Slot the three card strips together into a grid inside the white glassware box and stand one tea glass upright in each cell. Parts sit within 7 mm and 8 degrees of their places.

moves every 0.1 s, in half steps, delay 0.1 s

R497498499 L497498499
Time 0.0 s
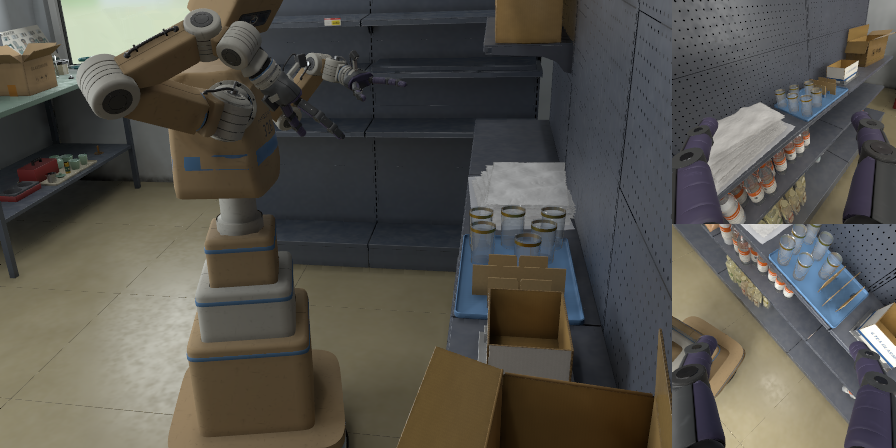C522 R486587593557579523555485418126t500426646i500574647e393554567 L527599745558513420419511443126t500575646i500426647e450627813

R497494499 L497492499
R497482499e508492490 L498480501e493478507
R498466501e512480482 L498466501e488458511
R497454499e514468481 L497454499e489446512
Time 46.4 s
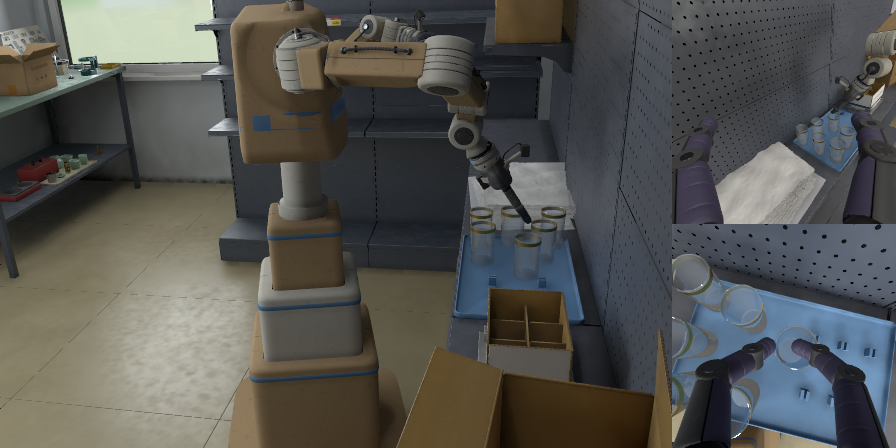C522 R595643604555584501502500400014t500484646i500515647e545553559 L572571719558513420419510442126t500575646i500426647e489593792

R498514501502498499500
hold
hold
hold
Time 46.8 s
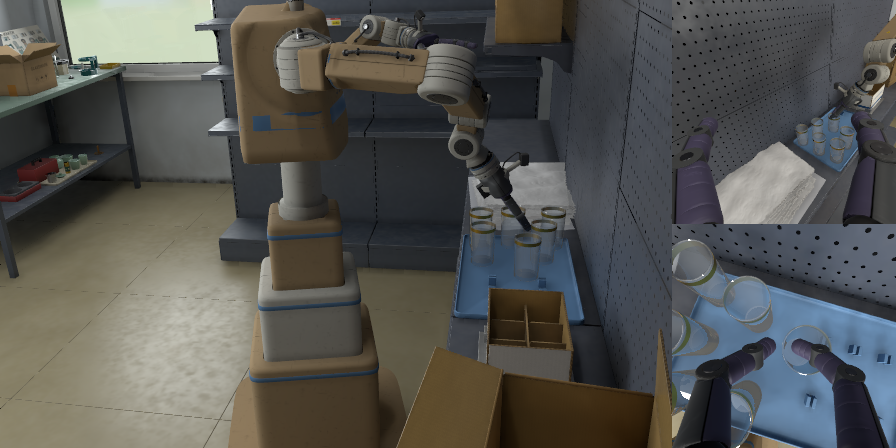C522 R595646604555583502504500400014t500484646i500515647e544555558 L572571719558513420419511442126t500575646i500426647e489593792

hold
R497514499t500505500i500494500
R497528499
R497528499t500505500i500494500
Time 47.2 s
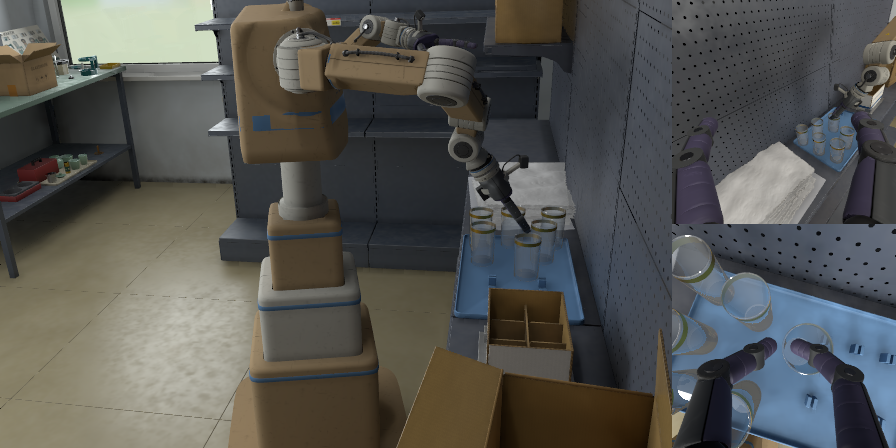C522 R595649605555583502504500400007t500488646i500511647e545557559 L572571719558513420419511442126t500575646i500426647e489593792

R499518498t500505500i500494500
R498510497t500505500i500494500
Rt500505500i500498499
Rt500508496i500487493
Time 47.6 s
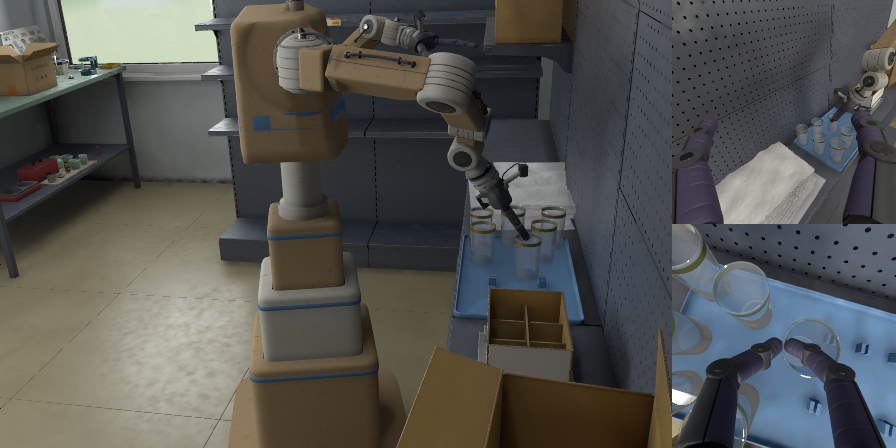C522 R595652605555583503504500400000t500492647i500508647e545559559 L572571719558513420419511442126t500575646i500426647e489593792

Rt500516491i500475485
Rt500522486i500466477
Rt500521487i500467478
R497494499i500467479
R497490499t500520488
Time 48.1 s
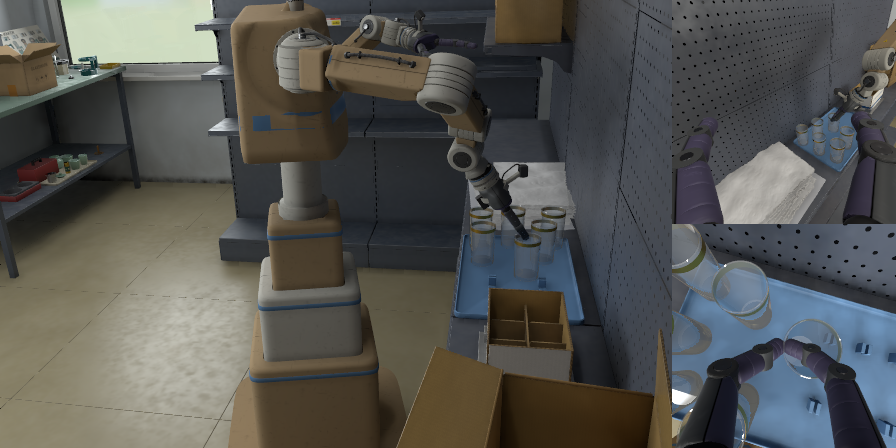C522 R595652604555583502504500400000t500494645i500507646e545559559 L572571719558513420419511442126t500575646i500426647e489593792

R500480500
R500468500
R497442499
R497416499
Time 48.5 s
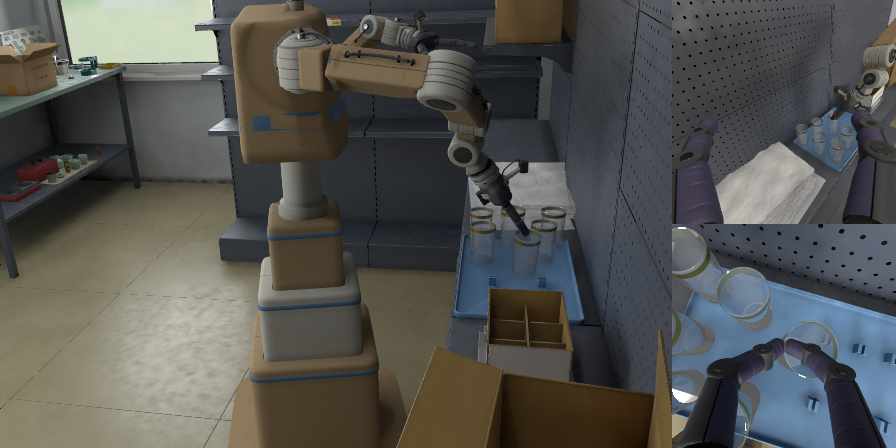C522 R595648604555583503504500400000t500494645i500507646e544555558 L572571719558513420419511442126t500575646i500426647e489593792

R495402493
R494400485498504501500e491432494
R489410459496510501500e480436482
R480432431494514502500e470454467
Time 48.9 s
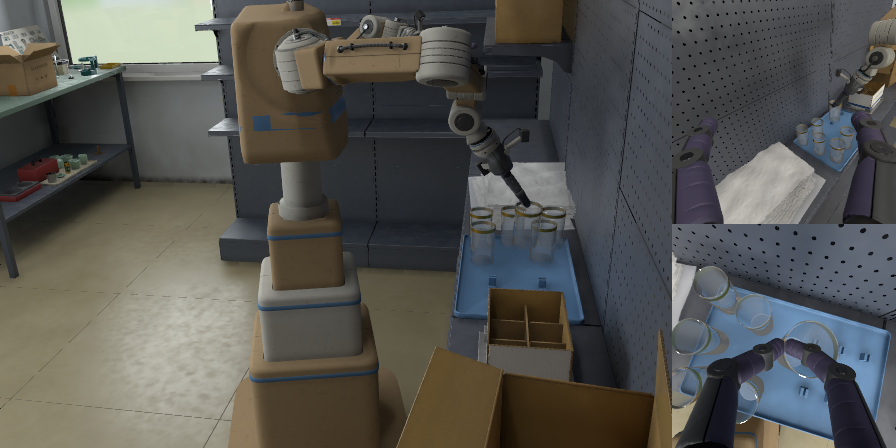C522 R594628602555583502503500400000t500494645i500507646e541541554 L572571719558513420419510443126t500575646i500426647e489593792

R475462413495518503500e464478454
R471482401494522502500e461490454
R470494399494522502500
R469498398494522502500
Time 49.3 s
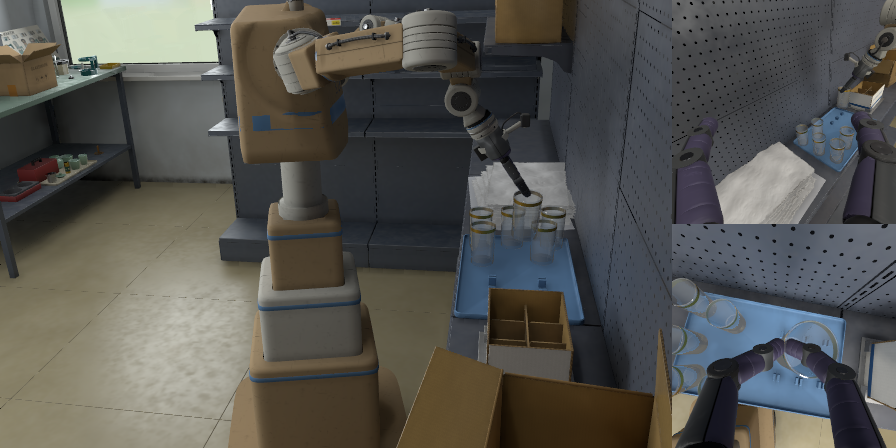C522 R588621583554584491489496401000t500494645i500507646e532539543 L572571719558513420419510443126t500575646i500426647e490593792

R472496398494522502500
R472498398494522502500
R471498401494522502500
R469498398494522502500
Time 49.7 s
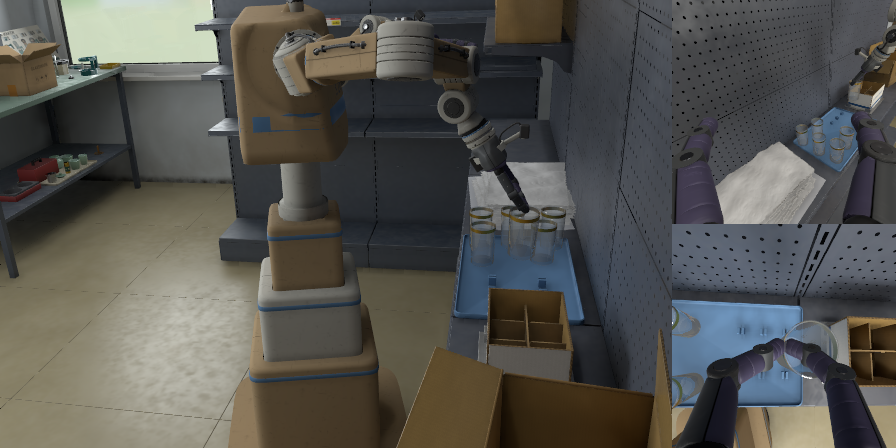C522 R582621561551584480474493404000t500494645i500507646e520542533 L572571719558513420419511443126t500575646i500426647e490593792

R470496399493522500500e447514466
R470496399493522500500e448514470
R471498401494522502500e451516475
R472496403494522502500e452516480
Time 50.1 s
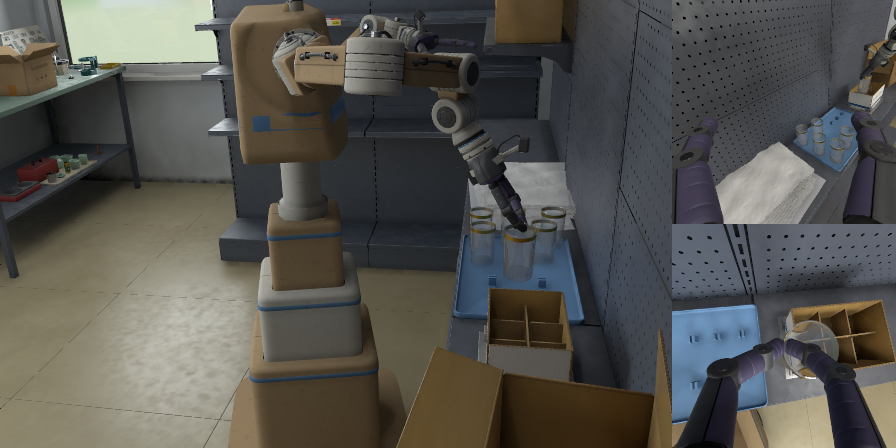C522 R576621539546583469459489410000t500494645i500507646e507546525 L572571719558513420419511443126t500575646i500426647e489593792

R471496401494522502500
R471496404493520500500
R471496401491520501500
R474496409494520502500
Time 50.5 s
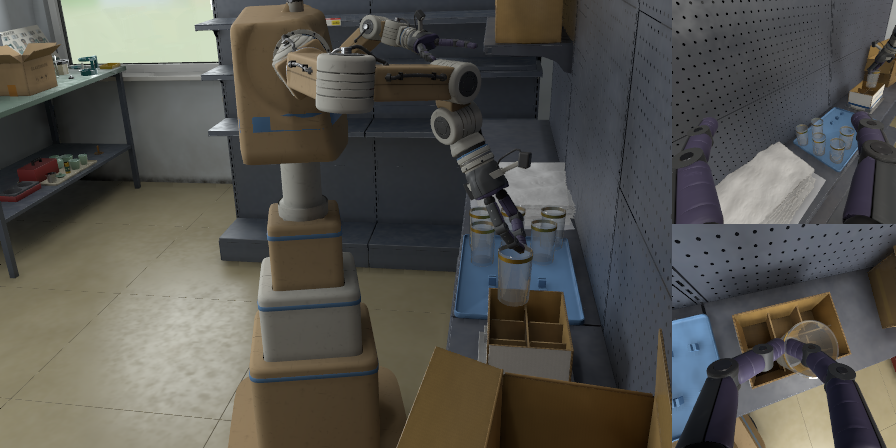C522 R570621518539582459446485417000t500494645i500507646e497551522 L572571719558513420419511443126t500575646i500426647e490593792

R477496424494518502500
R483496446496512501500
R490496471
R494496492497502499500
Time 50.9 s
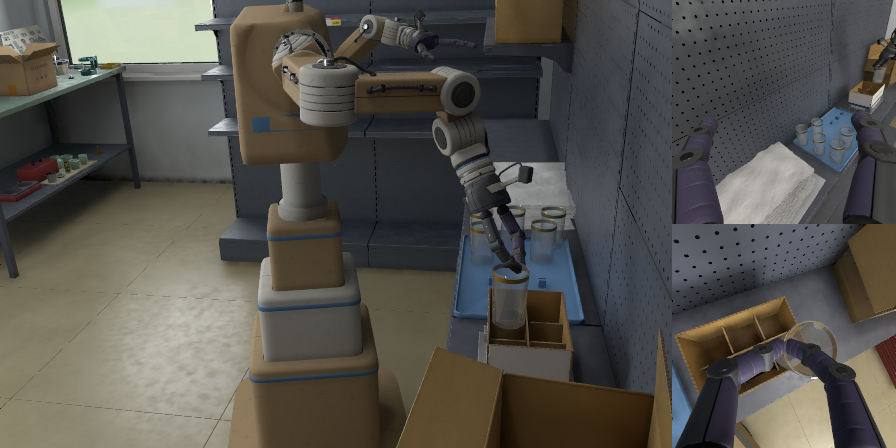C522 R566621502533582453437482424000t500494645i500507646e493553521 L572571719558513420419511442126t500575646i500426647e490593792

hold
hold
hold
hold
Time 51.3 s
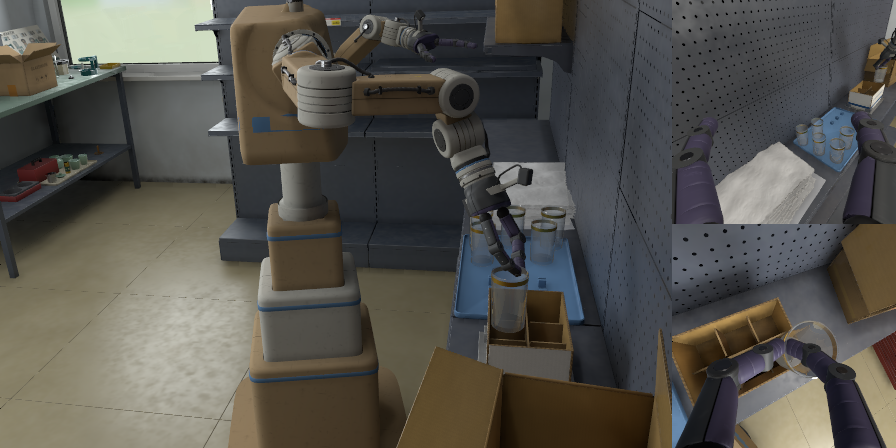C522 R566621502533581452437482425000t500494645i500507646e493553521 L572571719558513420419511442126t500575646i500426647e490593792

R498494504
hold
hold
hold
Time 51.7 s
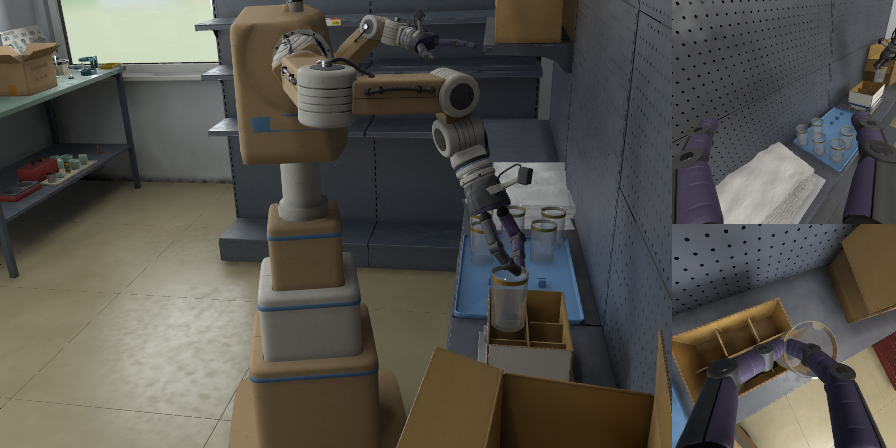C522 R566621502533581452437482425000t500494645i500507646e493553521 L572571719558513420419511442126t500575646i500426647e490593792

R501516502
R503536501t500519489i500466478
R501550502
R498556501
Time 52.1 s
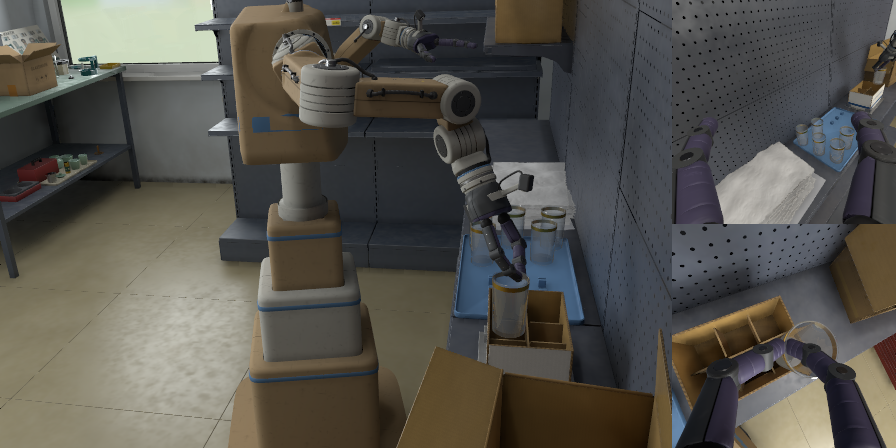C522 R566627502533581452437481425000t500494645i500507646e495553521 L572571719558513420419511442126t500575646i500426647e490593792

R497558502
R497562502
R497562502e518514505
R498560501e519518506
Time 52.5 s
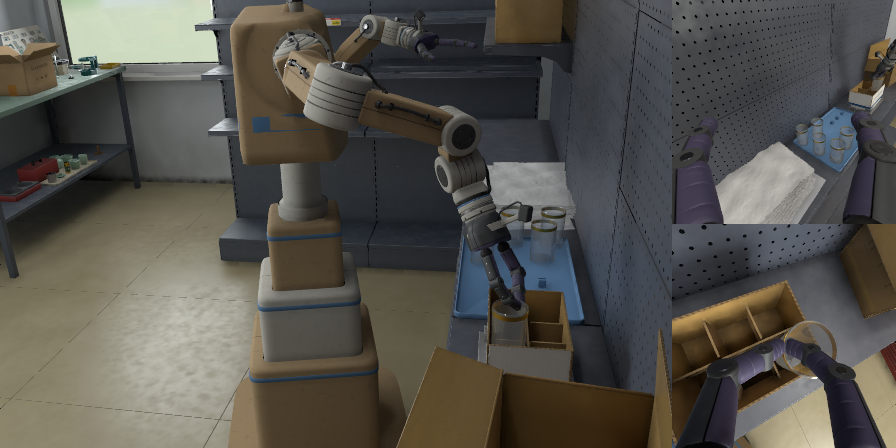C522 R566641502533581452437481425000t500494645i500507646e499555522 L572571719559513420419511442126t500575646i500426647e490593792

R497546502
R498530504
R497518502
R497510502502500499500
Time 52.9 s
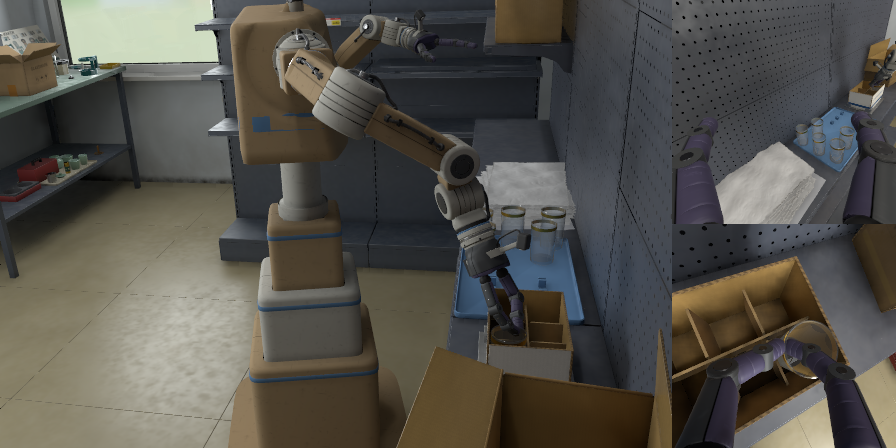C522 R567650502533581452437481425000t500494645i500507646e502557523 L572571719558513420419511442126t500575646i500426647e490593792

R498502501
hold
hold
R498500501t500515492i500473484
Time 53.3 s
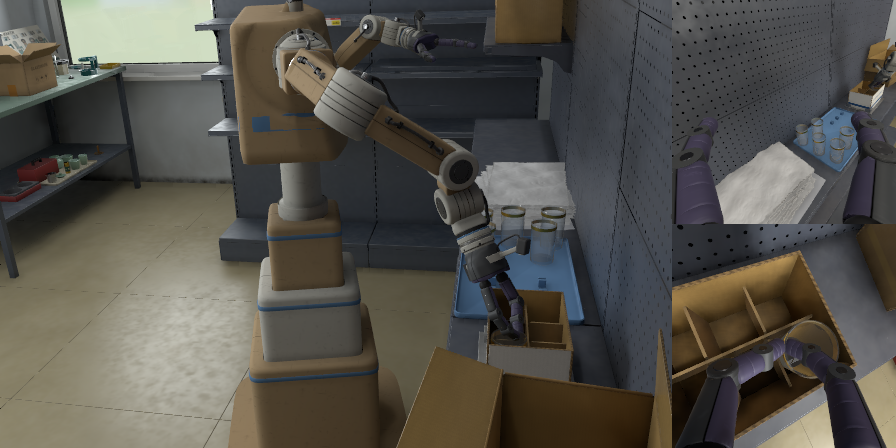C522 R567651502534581453437482425000t500494645i500507646e502557523 L572571719558513420419511442126t500575646i500426647e490593792

Rt500505498i500490496
R496500501t500499500i500501500
Rt500497500i500503500
Rt500495500i500504500
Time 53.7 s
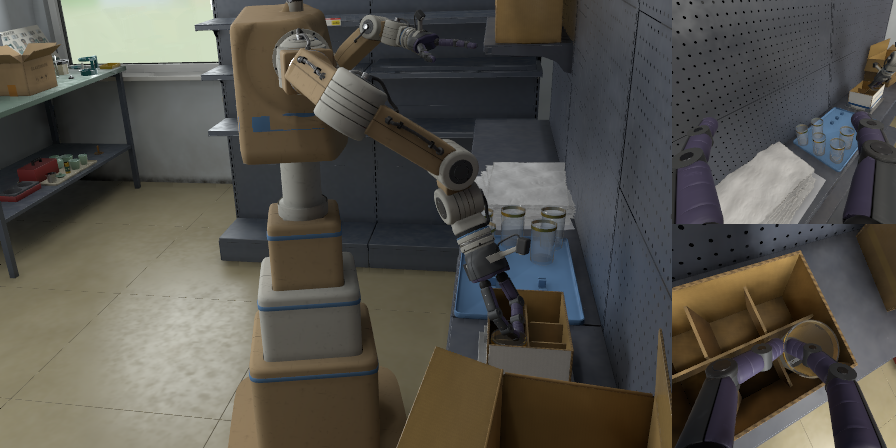C522 R566651503534581453437482425001t500492645i500509647e502557523 L572571719558513420419511442126t500575646i500426647e490593792

Rt500492500i500507499
Rt500494501i500506500
Ri500504500
R498494501i500501500
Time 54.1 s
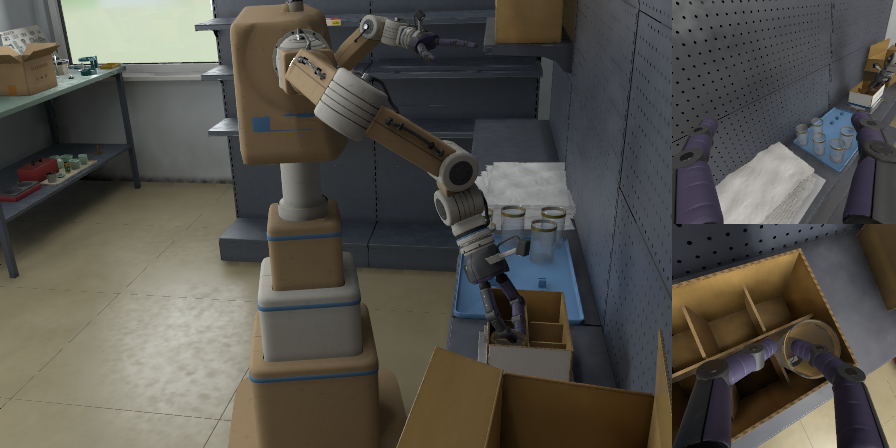C522 R566652502533582453437482425014t500484646i500515646e502557523 L572571719558513420419511442126t500575646i500426647e490593792

R498482501
R499466503
R498442511500498500500
R499428527500494500500
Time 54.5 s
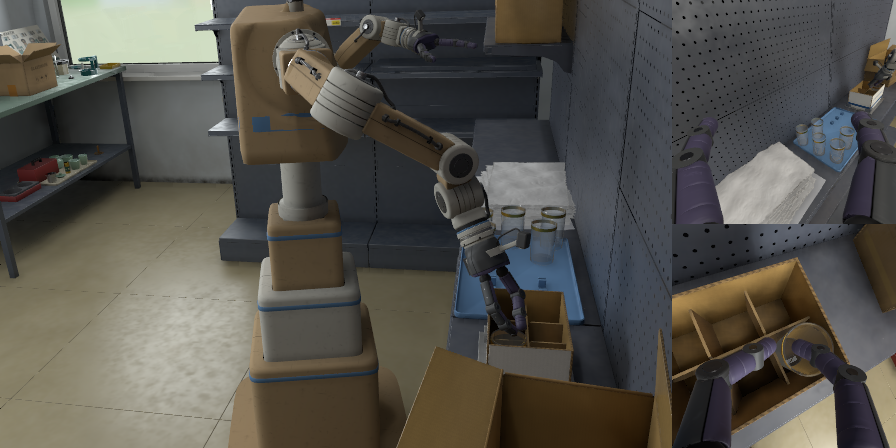C522 R567645503534581453437482424014t500484646i500515646e499556522 L572571719558513420419511442126t500575646i500426647e490593792

R501446562503488501500
R502476595504482499500
R505494613504478499500
R506498615506476501500
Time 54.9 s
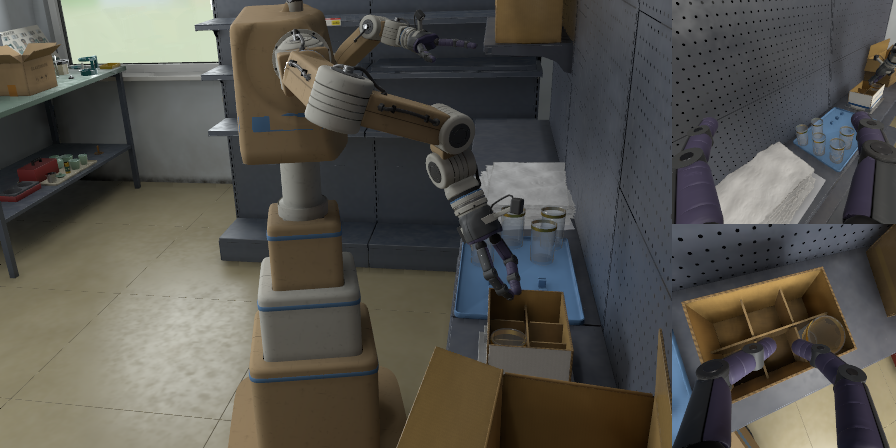C522 R568639521540582459447485417014t500484646i500515646e499555522 L572571719558513420419511442126t500575646i500426647e490593792

R503498614506476501500
R503496614506476501500
R502498613506476501500
R503498614506476501500
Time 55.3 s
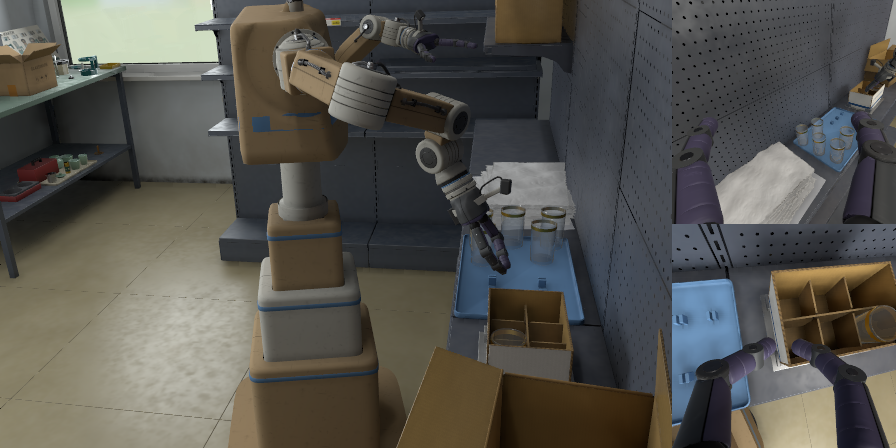C522 R569638546546584470463488408014t500484646i500515646e510555526 L572571719558513420419511442126t500575646i500426647e490593792

R504498611506478501500e577494542
R504496611506478501500e579492552
R503496614506476501500e580492559
R503498614506476501500
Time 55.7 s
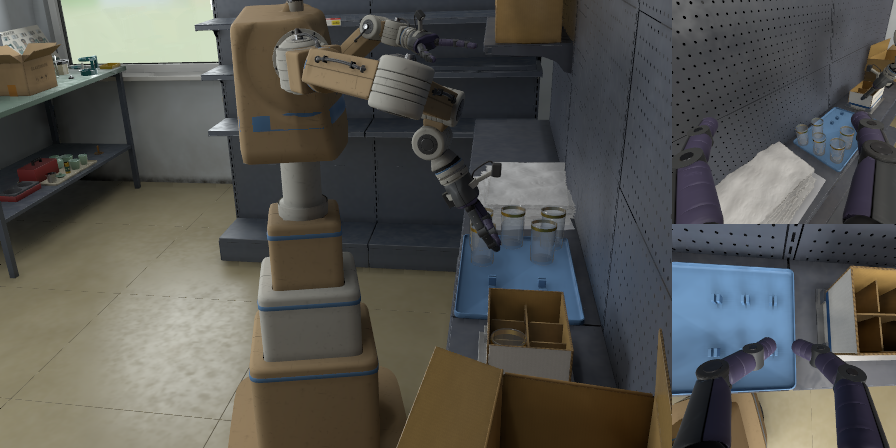C522 R570638570550585481479491403014t500484646i500515646e527553537 L572571719559513420419511442126t500575646i500426647e489593792

R505498613507476500500e570490571
R503498614507476500500e564486580
R502496610504476499500e558492581
R504496611504476499500e550502580
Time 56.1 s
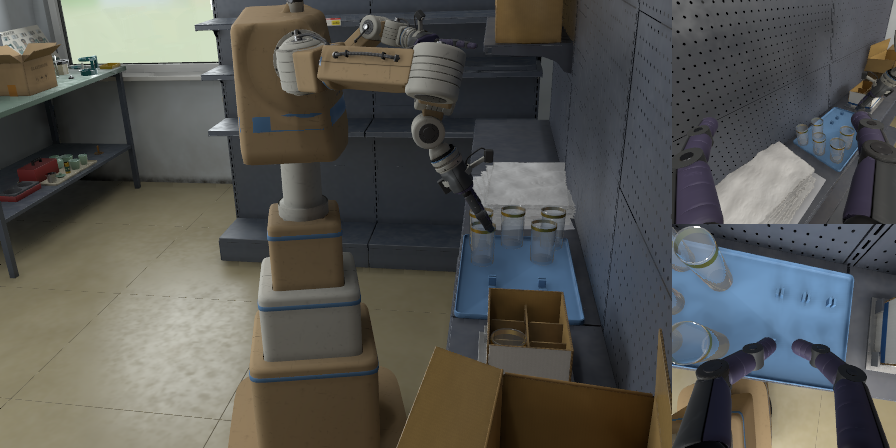C522 R572638594552585494497495400014t500484646i500515646e542551554 L572571719559513420419511442126t500575646i500426647e490593792

R502498610506478501500e542504575
R504498611507478500500e533508572
R503506600507478500500e522512557
R502518581504482499500e517522546
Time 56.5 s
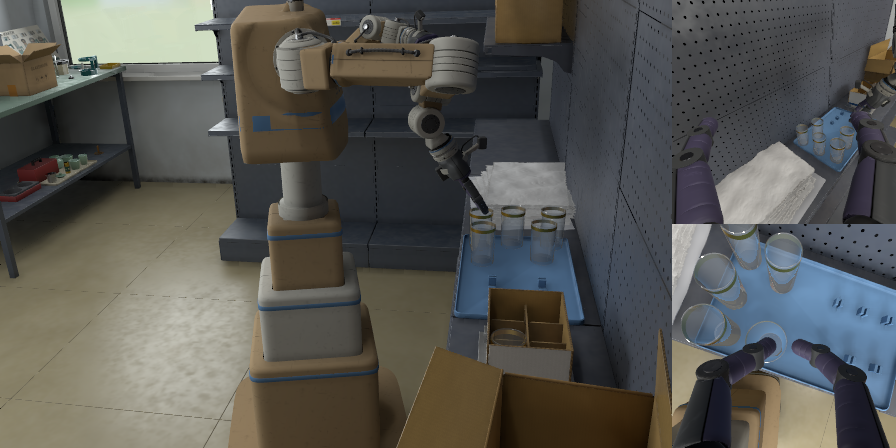C522 R573639618552585505513498401014t500484646i500515646e549553569 L572571720559513420419510442126t500575646i500426647e490593792

R499532549504488499500
R497538521e496546501
R498526501e493534493
Re495512493
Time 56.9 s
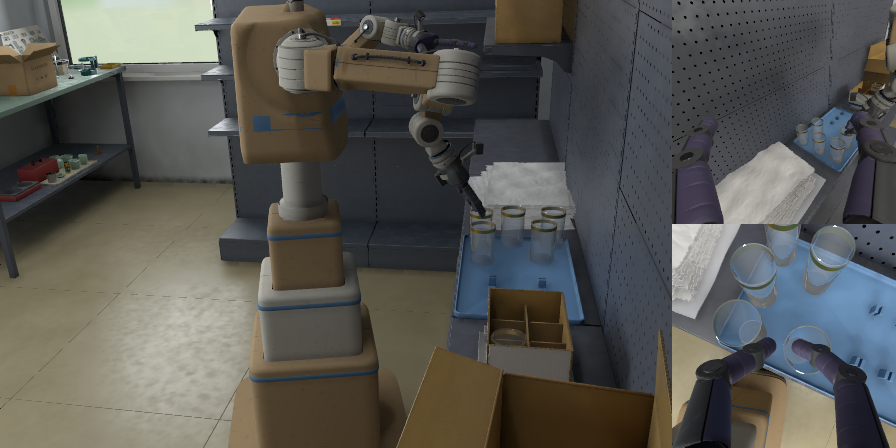C522 R574646625552585509518500402014t500484646i500515646e550560573 L572571719559513420419510442126t500575646i500426647e490593792

hold
hold
hold
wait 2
R497498495
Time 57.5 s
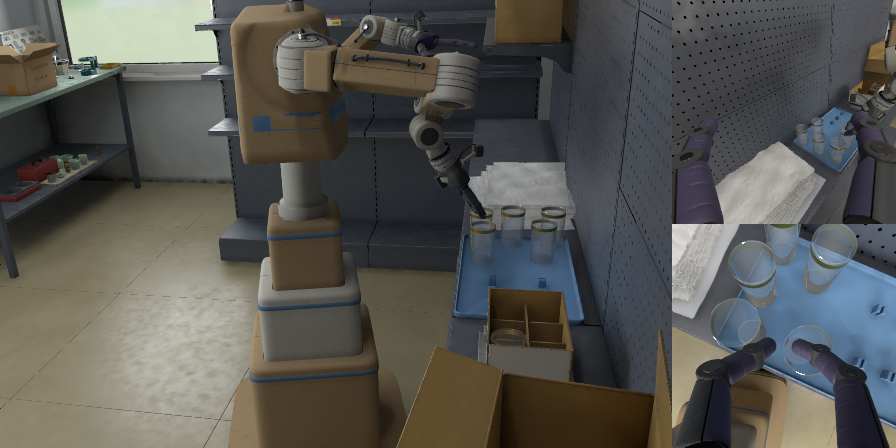C522 R574646625552585510518500402014t500484646i500515646e550560572 L572571719558513420419510442126t500575646i500426647e489593792

hold
hold
hold
R497512499t500505500i500496500
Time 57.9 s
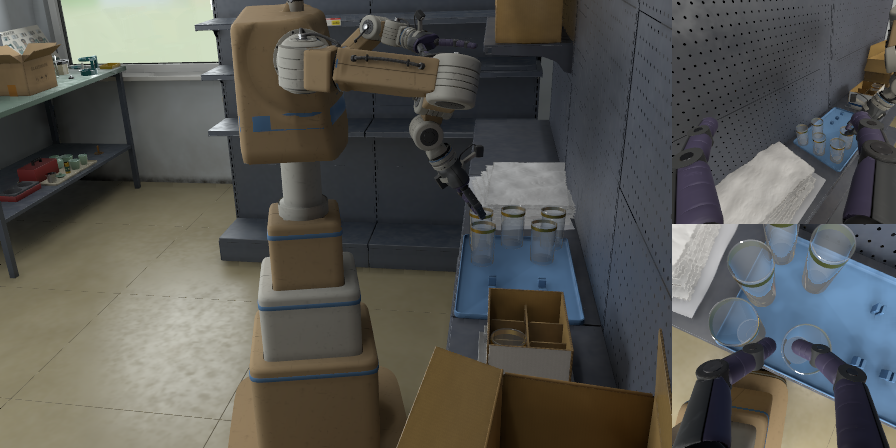C522 R574647625552585510518500402014t500484646i500515646e549560572 L572571719558513420419510442126t500575646i500426647e489593792

R496526498
R496528498t500505500i500496500
R499520498t500505500i500496500
Rt500505500i500496500
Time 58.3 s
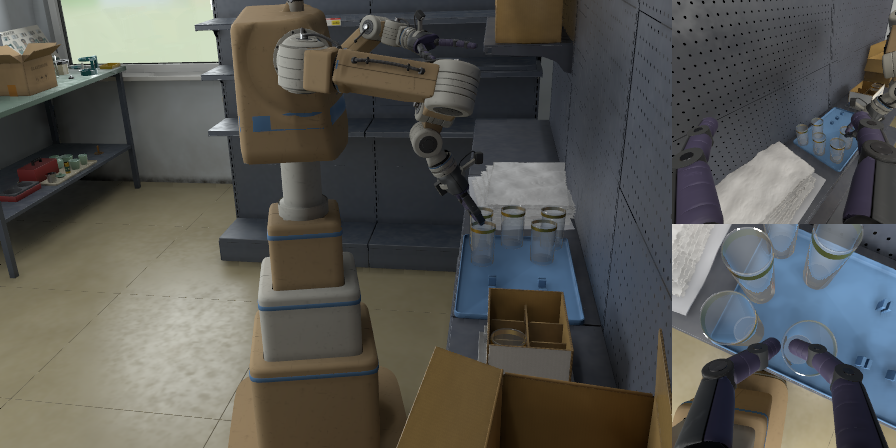C522 R574652625552585509518500402005t500490646i500511646e549565571 L572571719558513420419510442126t500575646i500426647e489593792

Rt500505500i500496500
R496498498t500499500i500498500
Rt500508495i500488494
Rt500517490i500476486
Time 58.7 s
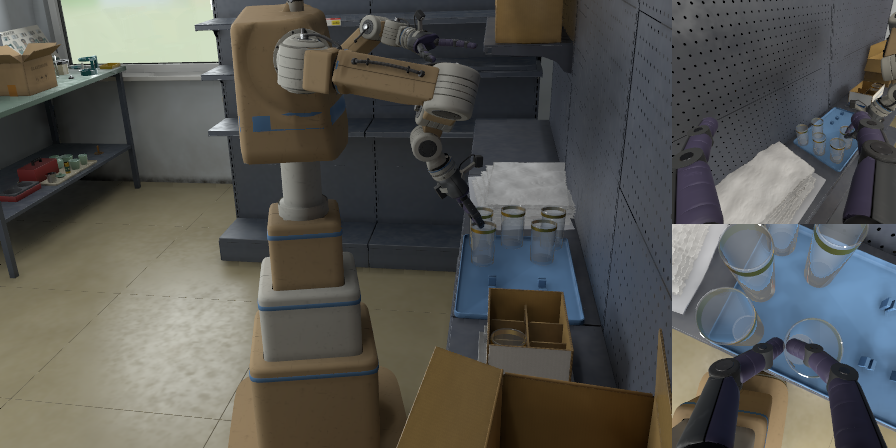C522 R573653625552585510518500402001t500492647i500509647e549565571 L572571720558513420419511442126t500575646i500426647e489593792

Rt500524486i500469480
R499494498t500522488
R497490499
R497480499
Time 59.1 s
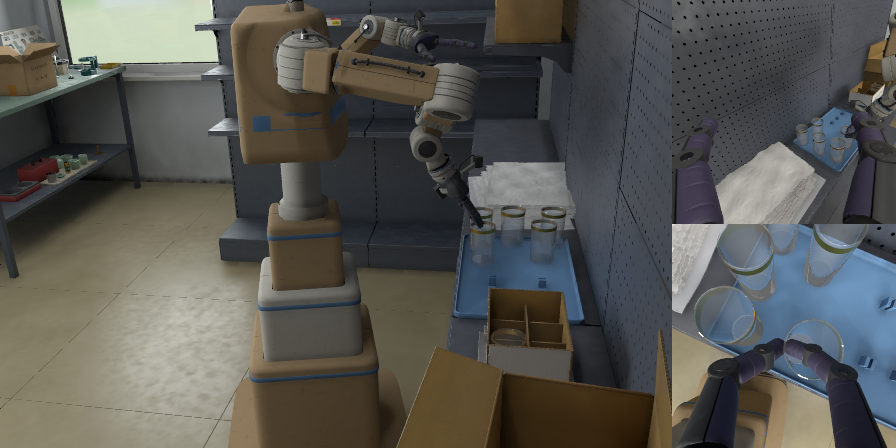C522 R574652624552585510518500402000t500495645i500508646e549565571 L572571719558513420419510442126t500575646i500426647e489593792

R497464499
R500436500
R499410498e506422513
R499398491e506388515
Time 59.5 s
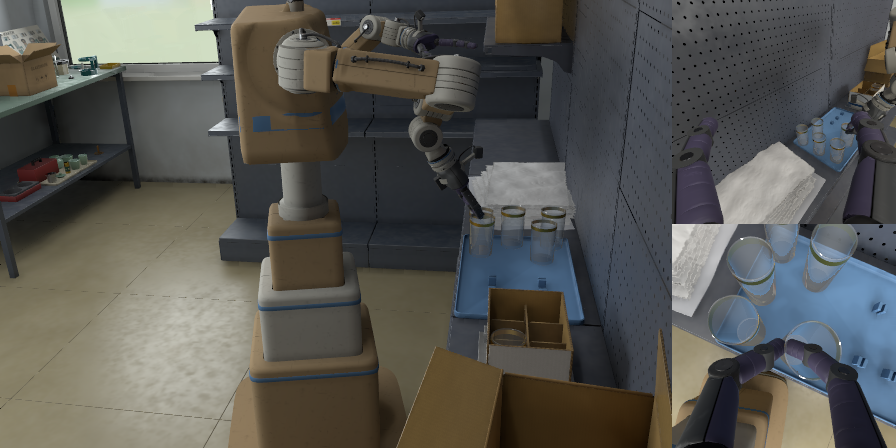C522 R574643625552585510518501402000t500495645i500508646e550555572 L572571719558513420419511442126t500575646i500426647e489593792

R499396477497504499500e492382506
R500416447496510501500e477410474
R504440417494514502500e465430446
R505466397494518502500e460458428
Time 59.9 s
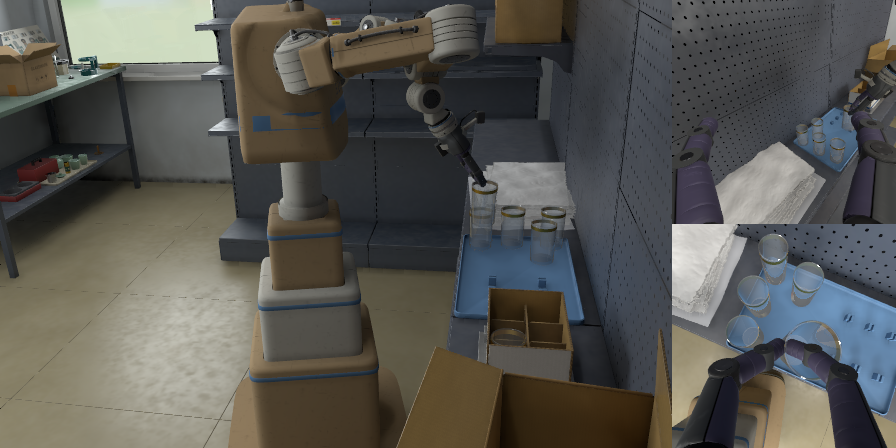C522 R574623617553585506514499401000t500495645i500508646e545534566 L572571720558513420419510443126t500575646i500426647e489593792

R506486392496520501500e457488420
R506496389496520501500e453506418
R505498387494520502500e449512419
R505498390494518502500e444522422
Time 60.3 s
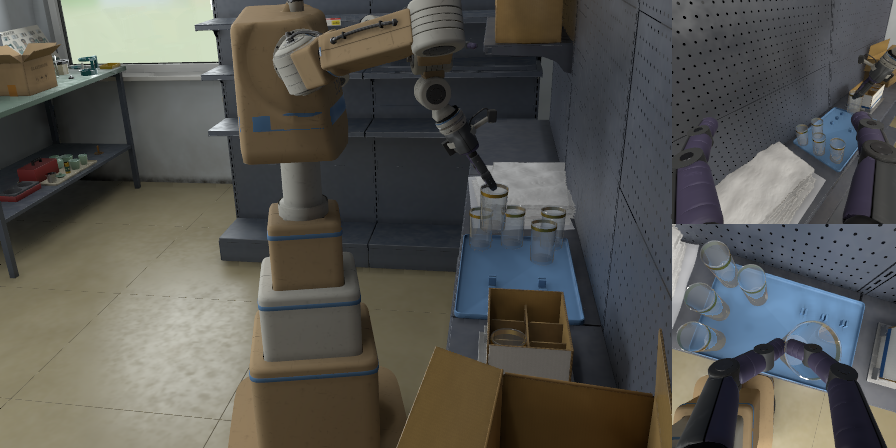C522 R575621594552585497500496400000t500495645i500508646e535534548 L572571719558513420419511443126t500575646i500426647e489593792

R505496390494518499500
R505496387494520499500
R506498392493520500500
R506498392493520500500
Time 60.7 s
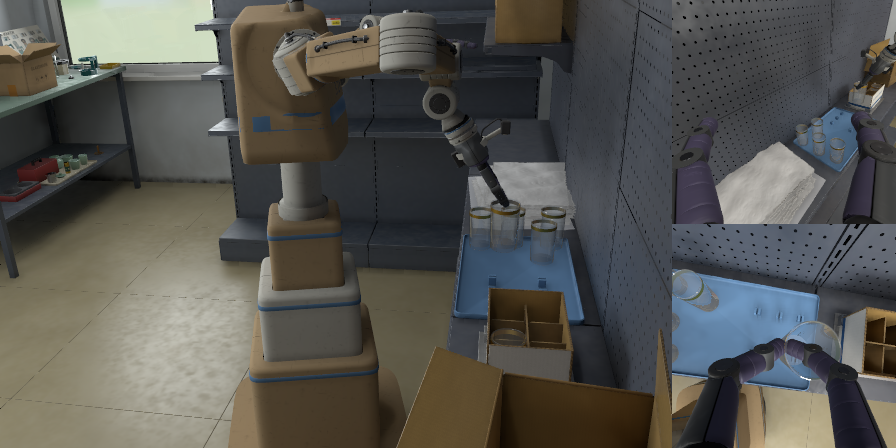C522 R577621570550585486486492401000t500495645i500508646e521540534 L572571719558513420419511443126t500575646i500426647e489593792

R504496393494520499500
R505496390494520499500
R505496390494518499500
R506496392493518500500
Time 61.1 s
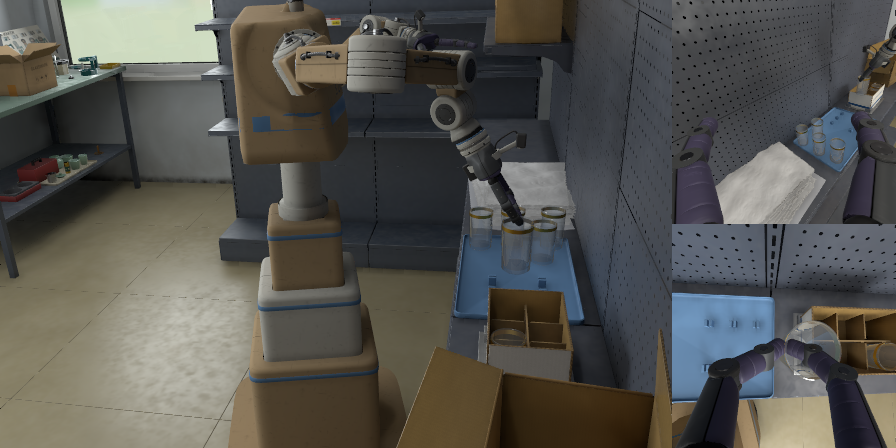C522 R578621546547585477472489405000t500495645i500508646e508545526 L572571719558513420419511443126t500575646i500426647e490593792

R506496392493520500500e473506489
R507496393494520499500e482508491
R507494393494520499500e485512493
R505496395493518500500
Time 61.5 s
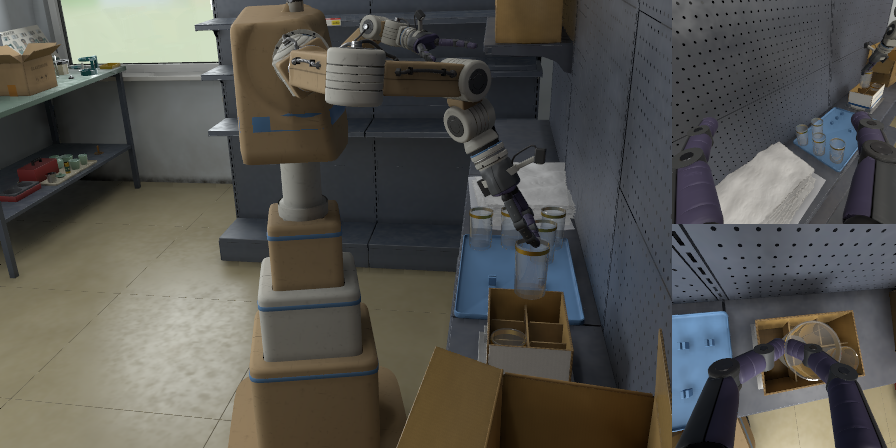C522 R580621522543584467459486410000t500495645i500508646e502548523 L572571719558513420419511443126t500575646i500426647e489593792

R506496399493518500500
R504496417494516499500
R503494440496512498500
R500494468
